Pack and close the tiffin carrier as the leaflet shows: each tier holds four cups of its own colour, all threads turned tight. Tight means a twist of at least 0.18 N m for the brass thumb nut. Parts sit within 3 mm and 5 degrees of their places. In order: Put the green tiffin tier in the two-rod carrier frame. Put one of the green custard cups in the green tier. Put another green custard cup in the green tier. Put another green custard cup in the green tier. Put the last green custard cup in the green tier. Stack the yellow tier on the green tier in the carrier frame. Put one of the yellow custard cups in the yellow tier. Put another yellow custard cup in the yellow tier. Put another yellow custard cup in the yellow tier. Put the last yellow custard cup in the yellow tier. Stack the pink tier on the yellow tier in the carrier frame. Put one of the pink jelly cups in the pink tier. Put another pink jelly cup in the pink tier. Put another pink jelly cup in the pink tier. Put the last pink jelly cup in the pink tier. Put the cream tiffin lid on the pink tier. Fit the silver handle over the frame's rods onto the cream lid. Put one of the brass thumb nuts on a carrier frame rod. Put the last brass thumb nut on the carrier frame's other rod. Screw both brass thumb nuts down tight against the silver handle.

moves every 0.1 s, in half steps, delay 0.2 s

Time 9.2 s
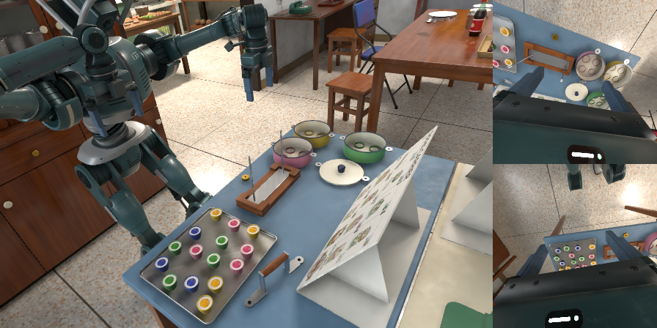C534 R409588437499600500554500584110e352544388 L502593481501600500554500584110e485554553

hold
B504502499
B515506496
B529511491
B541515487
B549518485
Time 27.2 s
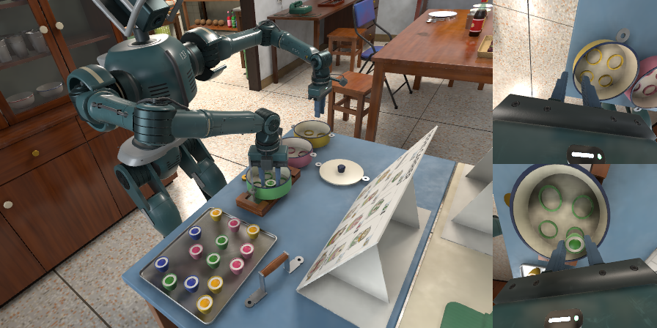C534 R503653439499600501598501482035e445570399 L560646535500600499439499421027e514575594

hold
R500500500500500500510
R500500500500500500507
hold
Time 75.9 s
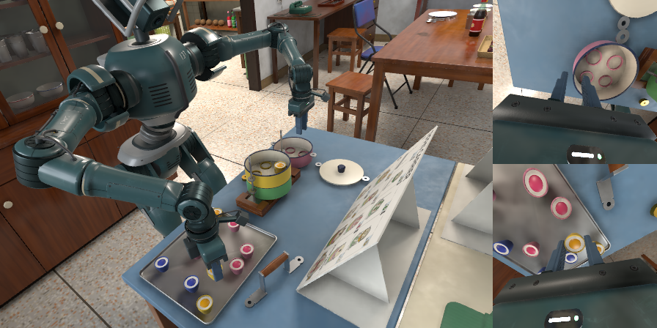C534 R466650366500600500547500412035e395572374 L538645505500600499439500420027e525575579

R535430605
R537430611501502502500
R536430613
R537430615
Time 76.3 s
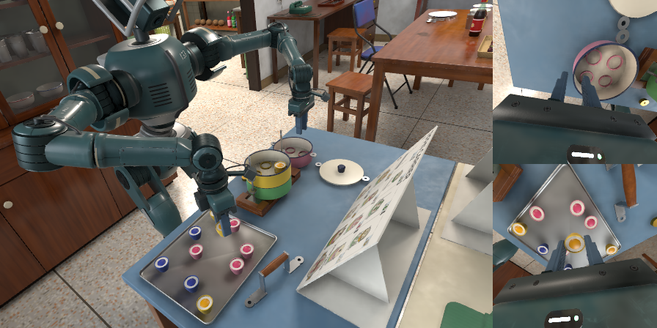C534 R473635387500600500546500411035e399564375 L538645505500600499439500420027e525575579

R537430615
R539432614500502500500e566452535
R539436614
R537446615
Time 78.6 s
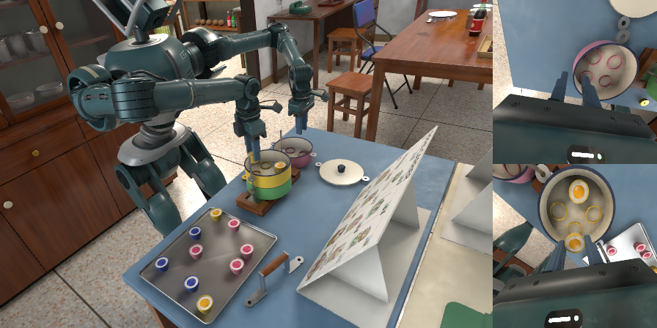C534 R492630448500600500543500410035e439555397 L538645505500600499439500420027e525575579

R500544500
R500542500
R499534498
R500522500
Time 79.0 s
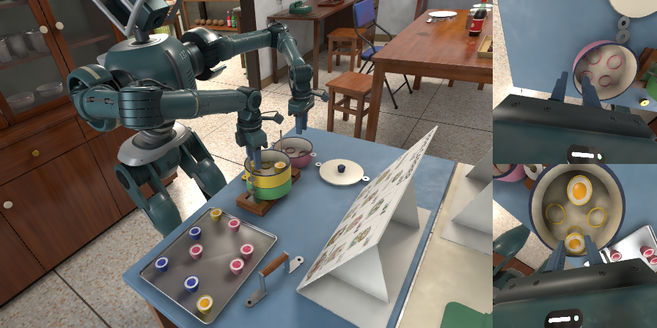C534 R492639448499600501543501410035e441560398 L538645505500600499439500420027e525575579

R500512500
hold
R500500500500500500510
R500500500500500500507
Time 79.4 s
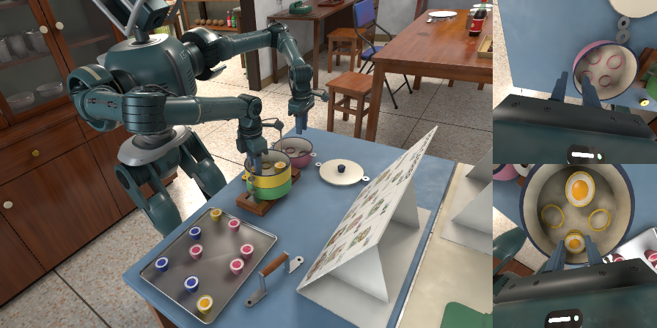C534 R492644448499600501543501410035e442563398 L538645505500600499439500420027e525575579

hold
hold
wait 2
R500486500
R500468500
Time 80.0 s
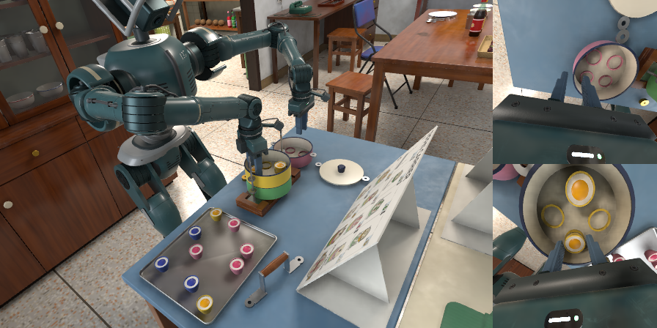C534 R492644448499600501543501410042e442563398 L538645505500600499439500420027e525575579

R497442499500498500500
R491422500500496500500
R476418496500490500500
R460432490500480500505
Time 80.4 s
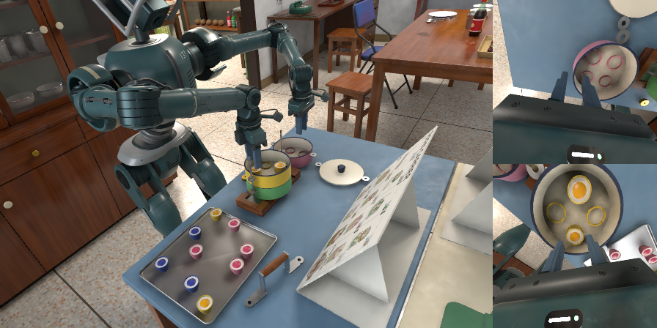C534 R492634448499600501544501410042e441559397 L538645505500600499439500420027e525575579

R440466480500470500500
R425506467500460500500e440496458
R419546450500452500500
R422576440500450500500
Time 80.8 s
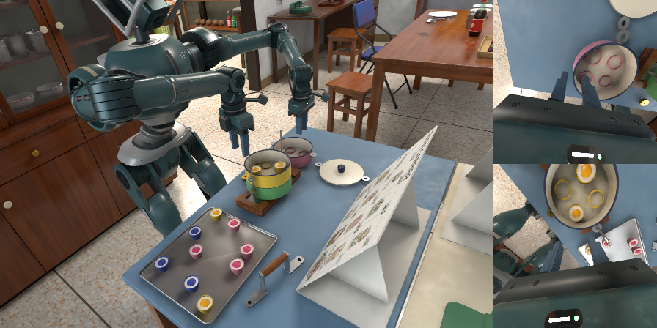C534 R481623444500600501559501419047e432552392 L538646505500600499439500420027e525575579

R433592430499452503500
R448594428499456503500
R462580438500464500500
R475560452500476500500e464524486
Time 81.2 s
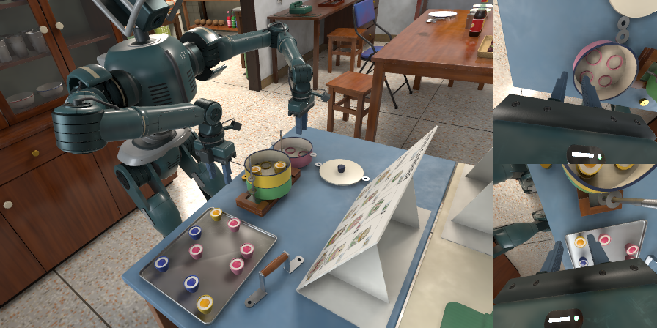C534 R465640430499600500584501446047e416560381 L538645505500600499439500420027e525575579

R488536470498486501500
R498516486498494501500
R500504496500498500500
hold
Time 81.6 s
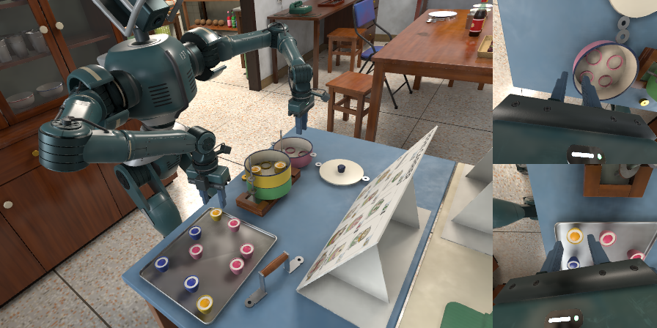C534 R461651421499600500592501461047e408566377 L538645505500600499439500420027e525575579

R500500500
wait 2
R498504501
R498508501
R498518501
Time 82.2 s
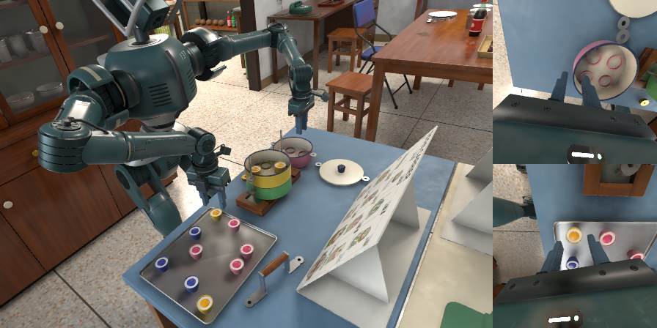C534 R461652421500600500592501462047e408567377 L538645505500600499439500420027e525575579

R498528501
R498534501
R498532501
R500522500
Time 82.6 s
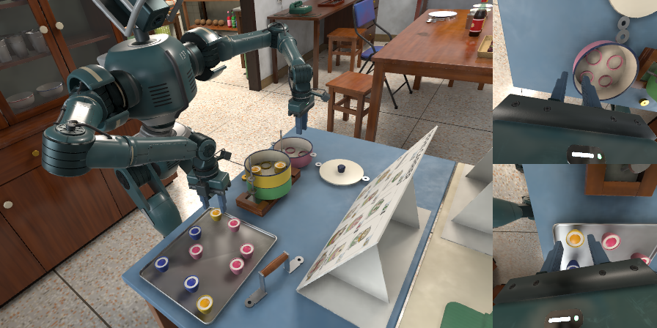C534 R460656421499600501592501462047e408569377 L538645505500600499439500420027e525575579

R501512497500500500484
hold
hold
hold
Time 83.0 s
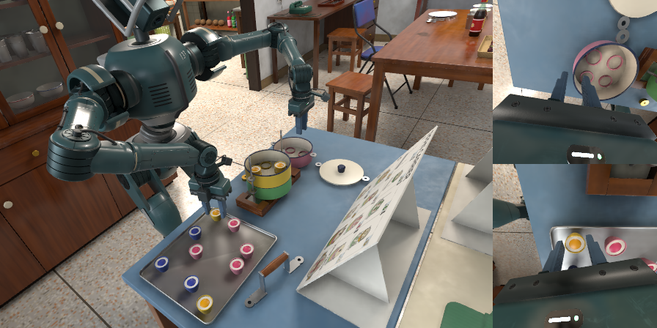C534 R460661421499600501592501462037e410572377 L538645505500600499439500420027e525575579

hold
R500500500500500500495
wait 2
R500486500
R501470502
R505442511
R513418523500498500500
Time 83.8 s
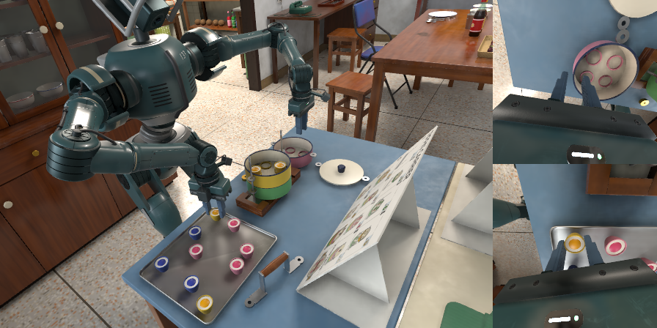C534 R460660421499600501592501462035e409571377 L538645505500600499439500420027e525575579

R527402543500494500500e527444516
R543402562500492500500
R559420576500490500500
R570446582500488500500
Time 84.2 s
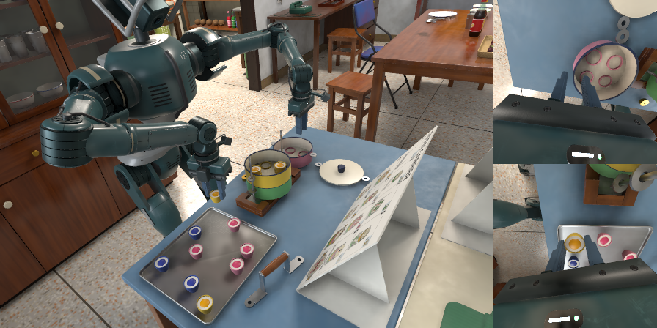C534 R464643426500600501593500464035e411562378 L538645505500600499439500420027e525575579

R581470581500486500500
R588486578500486500500e593496564
R588496569502488499500e583502567
R586500559502490499500
